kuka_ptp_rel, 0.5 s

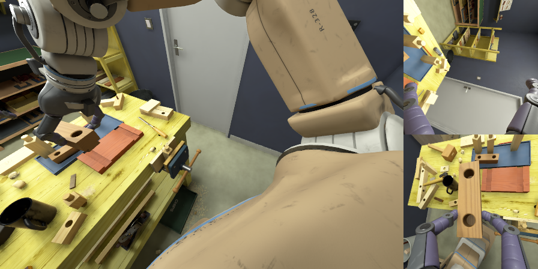R joints 130 6 -104 93 -51 18 -103, 432 39 1216, 31 42 -85, 44 -86 -26, 39, tips 0 -29 145, 0 26 146. L joints 108 32 -100 81 -29 -24 -55, 698 181 1293, 92 -26 -28, 31 8 95, 126, tips 0 102 126, 0 -102 129. Torso joints 585. Base. Head -40 48. Camera 80 -49 1453, 51 -43 -74, -64 -77 0

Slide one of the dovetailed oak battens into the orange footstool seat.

R: GRIP(24.2)
SET_base({forward 7.7, left 2.9, turn_left -3.16})
